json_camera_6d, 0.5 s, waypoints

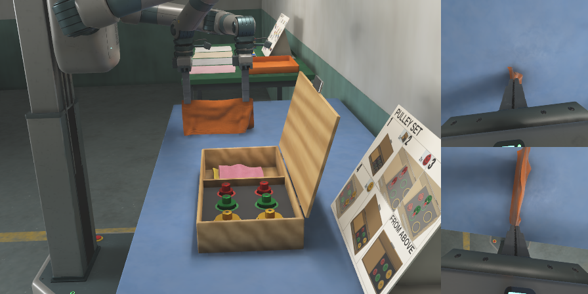R -122 -173 1851, 4 94 33, 2 33 -94, 2. L 93 -181 1853, 4 94 33, 2 33 -94, 2. Base. Camera 1379, -4 -94 -33
{"right": {"position": [-0.122, -0.173, 1.851], "rotation": [0.999, -0.044, 0.001, 0.016, 0.334, -0.943], "gripper": 0.002}, "left": {"position": [0.093, -0.181, 1.853], "rotation": [0.999, -0.045, 0.008, 0.022, 0.331, -0.943], "gripper": 0.002}, "base": [0.000, 0.000, 0.000]}

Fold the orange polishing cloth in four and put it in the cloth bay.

{"right": {"position": [-0.123, -0.186, 1.847], "rotation": [0.999, -0.043, 0.002, 0.016, 0.334, -0.943], "gripper": 0.000}, "left": {"position": [0.092, -0.194, 1.850], "rotation": [0.999, -0.043, 0.008, 0.022, 0.332, -0.943], "gripper": 0.000}, "base": [0.000, 0.000, 0.000]}
